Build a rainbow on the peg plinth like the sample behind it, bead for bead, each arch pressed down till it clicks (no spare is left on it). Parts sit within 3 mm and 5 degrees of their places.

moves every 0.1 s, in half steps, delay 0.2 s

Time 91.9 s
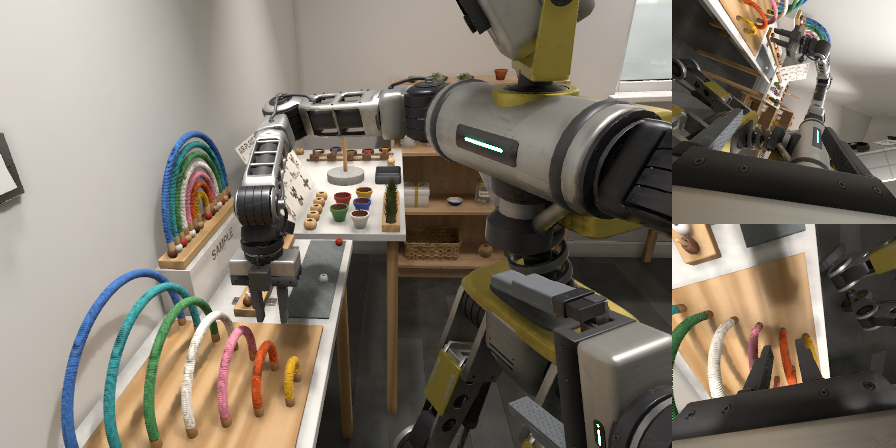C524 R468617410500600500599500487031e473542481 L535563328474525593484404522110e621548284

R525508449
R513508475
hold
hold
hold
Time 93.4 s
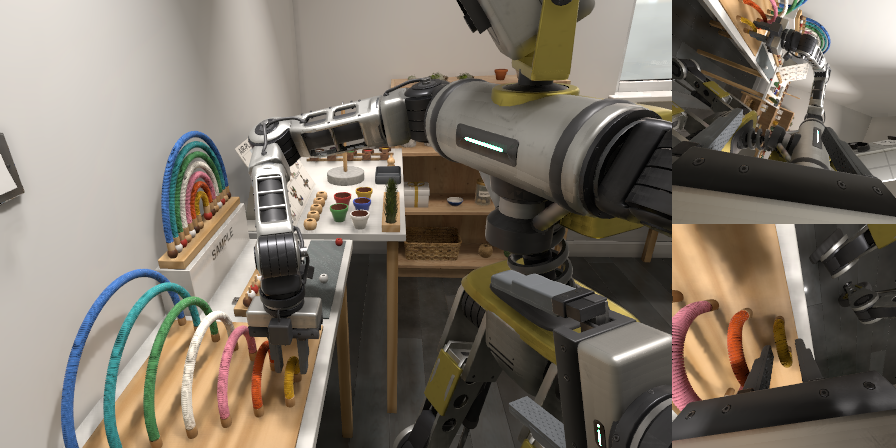C524 R475631395500600500599500488031e469551463 L535563328474525593484404522110e621548284

hold
hold
hold
R500496500
R500482500
R500466502
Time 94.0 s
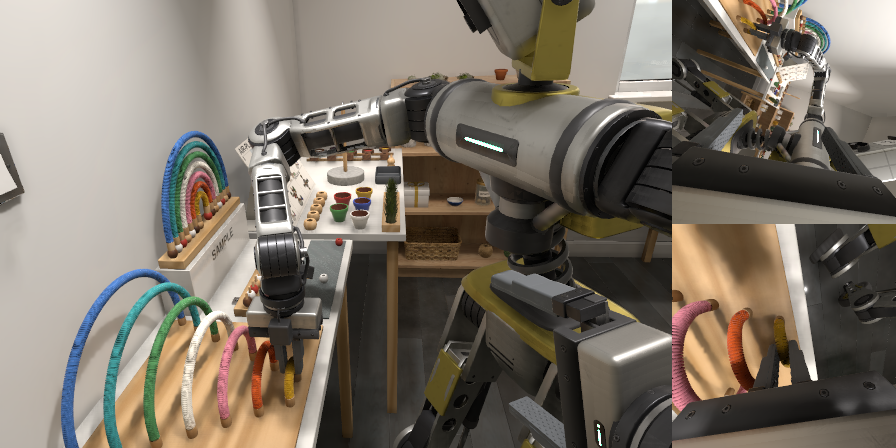C524 R475631395500600500599500488015e469551463 L535563328474525593484404522110e621548284

R501456514
R503452528
R502450546
R501452562500498500500e517462565
R498460578
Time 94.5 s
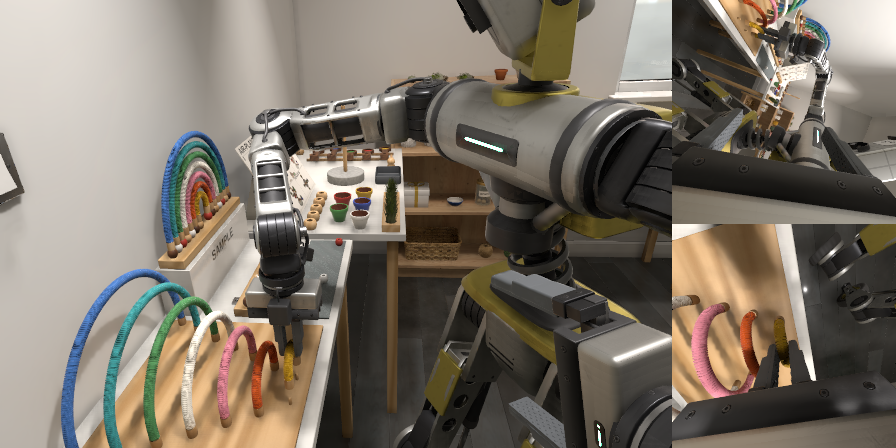C524 R475622398500600500599500488015e469546467 L535563328474525593484404522110e621548284

R494468590
R487476599
R481482605500498500500
R477488607
R475494609
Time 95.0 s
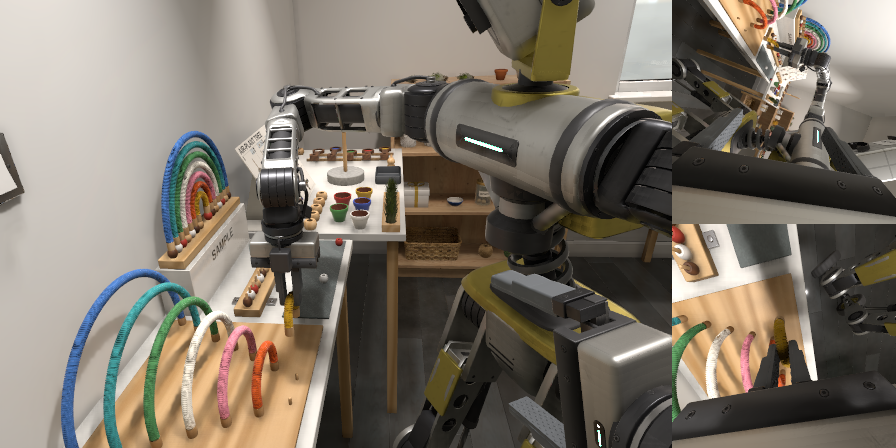C524 R474612420500600500599500489015e478539490 L535563328474525593484404522110e621548284

R471498607
R469500607
R467504607
R467508607
R465510604502502500500
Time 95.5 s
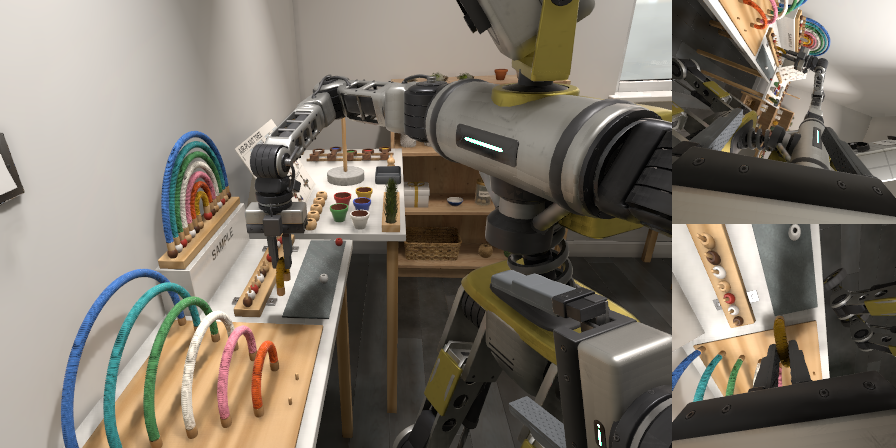C524 R467610449500600499599500489015e500538512 L535563328474525593484404522110e621548284

R463512604
R463514602
R467516601
R467516593
R470516581
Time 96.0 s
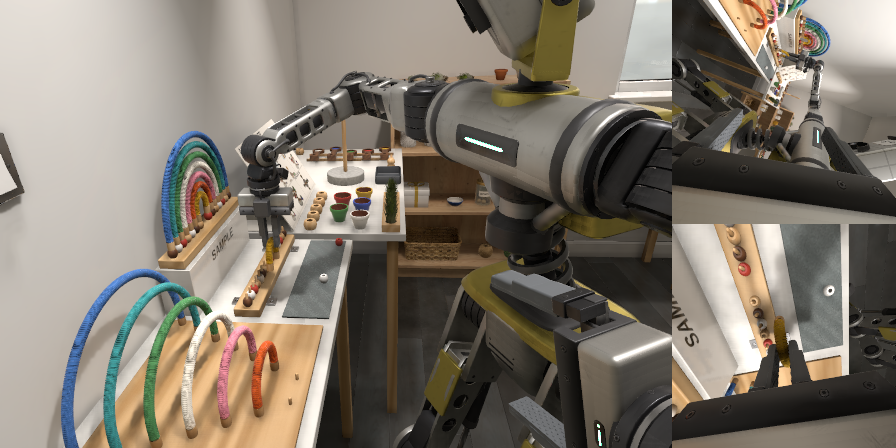C524 R457613478500600500599500488015e514538519 L535563328474525593484404522110e621548284

R475518565
R482516549
R491510528500502500500
hold
hold
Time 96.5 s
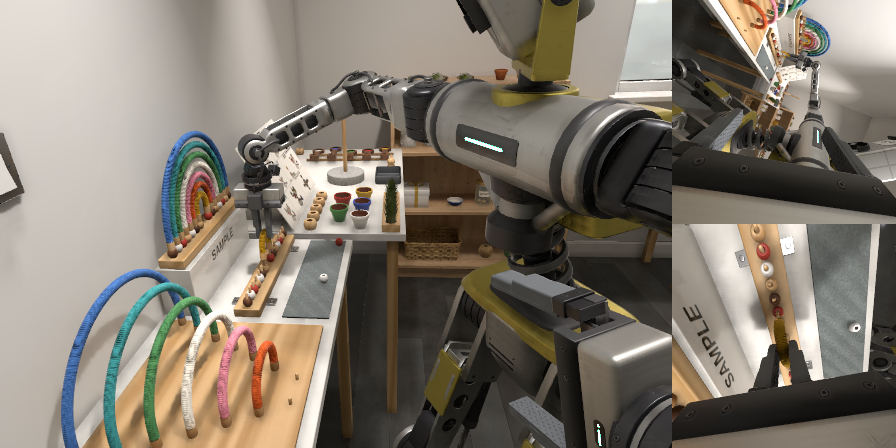C524 R450617498500600500599500488015e515537519 L535563328474525593484404522110e621548284

hold
hold
R500502500
R500506500
R500512500
R500516500
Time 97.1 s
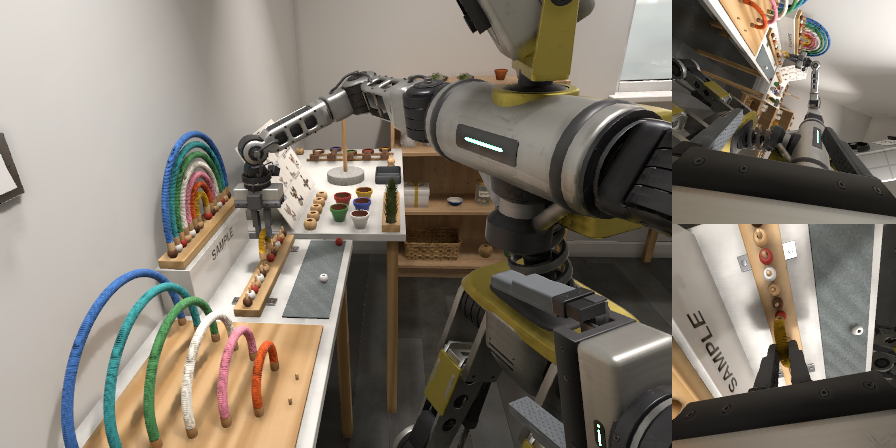C524 R450618499500600500599500488015e515537519 L535563328474525593484404522110e621548284

R502520500
R502524500
R500526500
R500526500
R502528500
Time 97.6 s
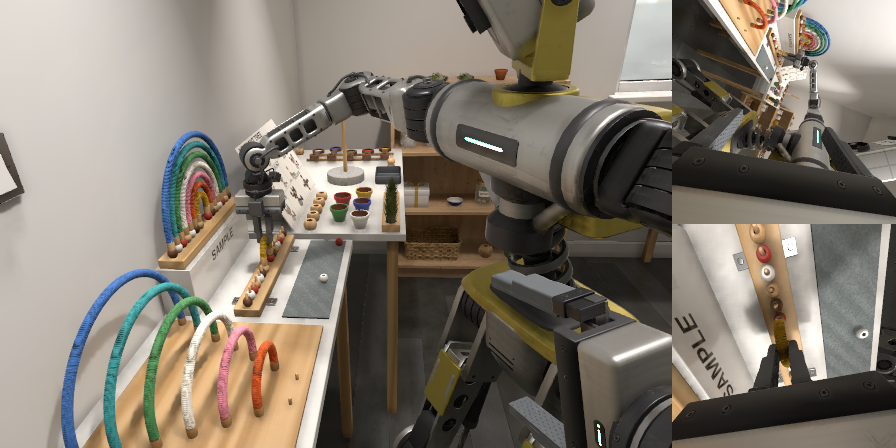C524 R450622499500600500599500488015e513538518 L535563328474525593484404522110e621548284

R502524500
R502510500
R502496500
R502494500
hold
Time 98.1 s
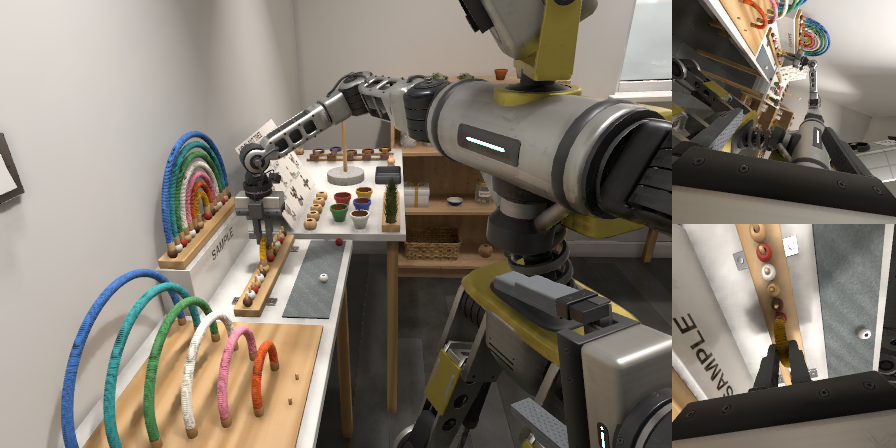C524 R450623499500600500599500487015e513538518 L535564328474525593484404522110e621548284

hold
hold
R500500500
hold
hold
hold
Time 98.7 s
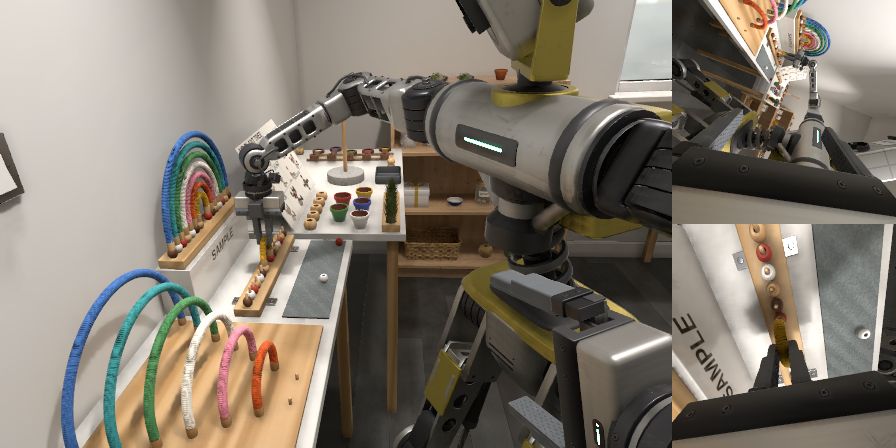C524 R450623499500600500599500487015e513538518 L535563328474525593484404522110e621548284

R502500500500500500516
hold
hold
hold
R500488500
R500462500
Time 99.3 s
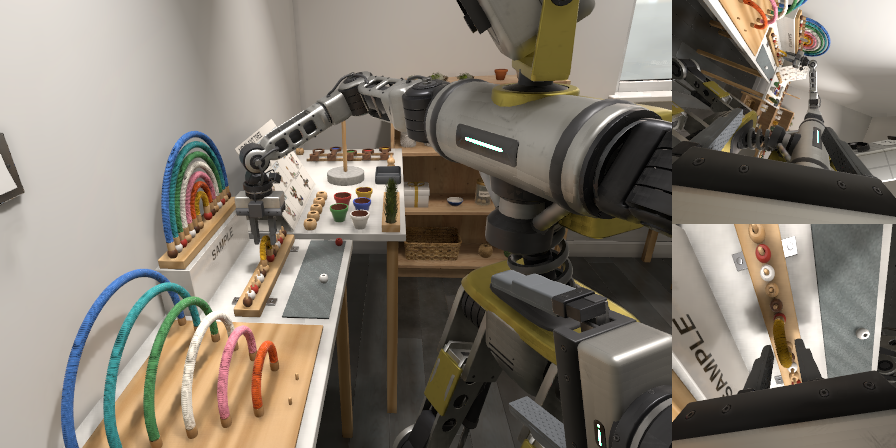C524 R450623499500600500599500487031e513538518 L535563328474525593484404522110e621548284

R500444490
R505448470
R509464446
R510484420
R511496400
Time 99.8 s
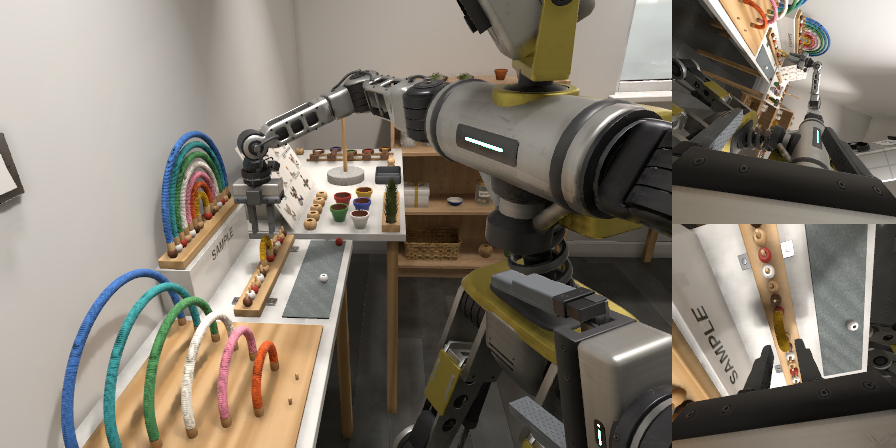C524 R451613497500600500599500488031e516537519 L535563328474525593484404522110e621548284

R513500395
R515500395
R515500395
R513500395
R513500395
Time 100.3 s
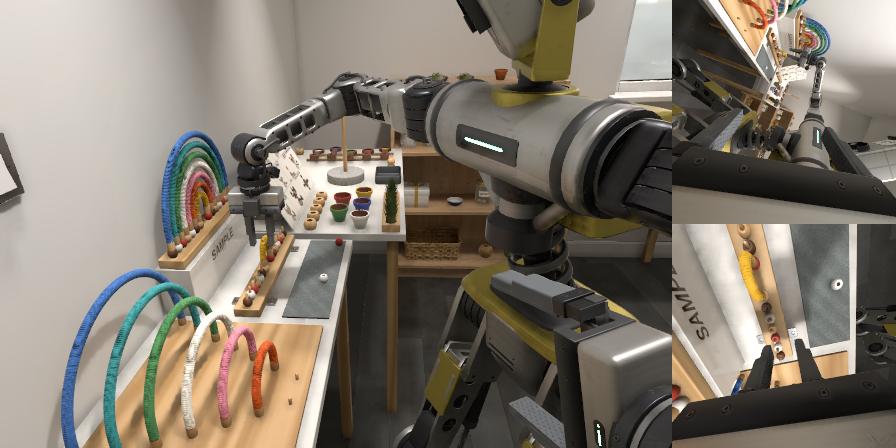C524 R454611471500600500599500487031e507538516 L535563328474525593484404522110e621548284

R515502395e436504457
R513502395
R511498394
R515500395
R515500397
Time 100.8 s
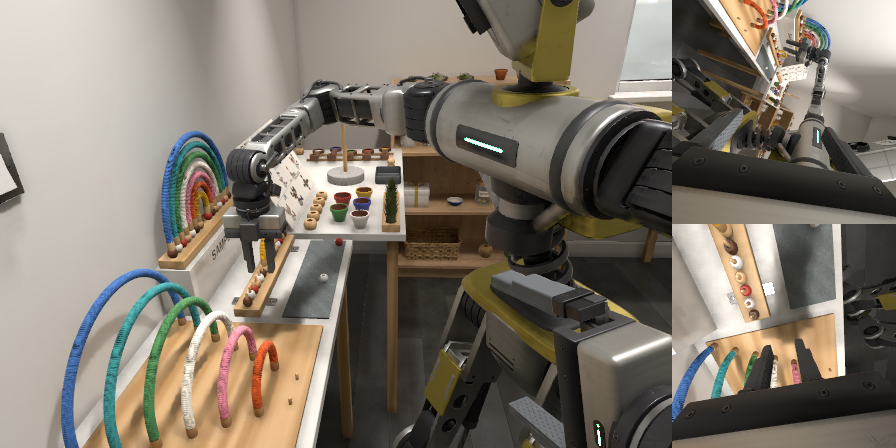C524 R458611442500600500599500488031e491540504 L535563328474525593484404522110e621548284

R513500397
R513500395
R513500397
R513502407e464502416
R510508426
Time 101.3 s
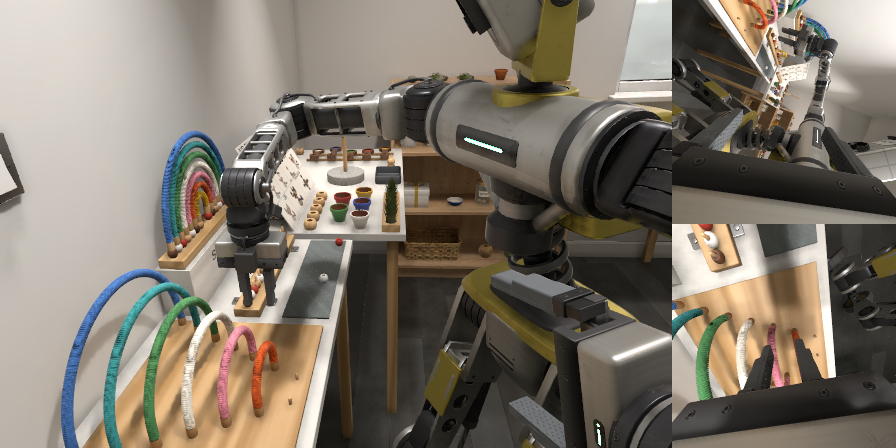C524 R461611414500600500599500487031e475544483 L535563328474525593484404522110e621548284

R506510452
R503506478
hold
hold
R500530502500498500500
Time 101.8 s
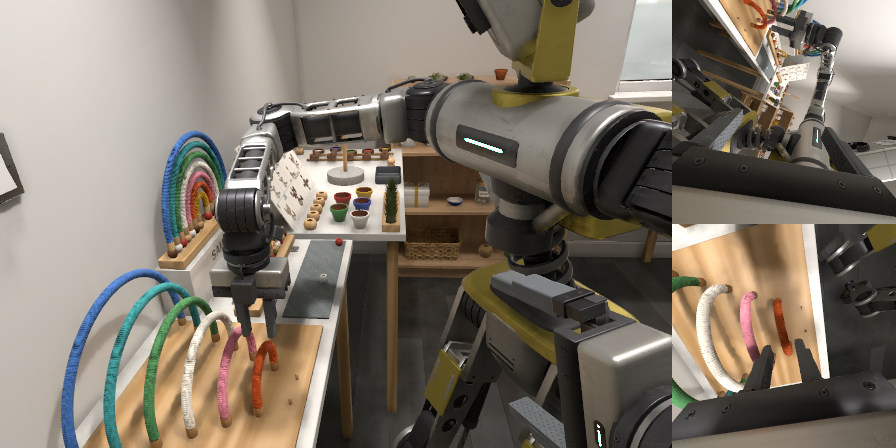C524 R464613397500600500599500487031e469545468 L535563328474525593484404522110e621548284

R500558502
R500560502
R500544500
R500524500
R500508500
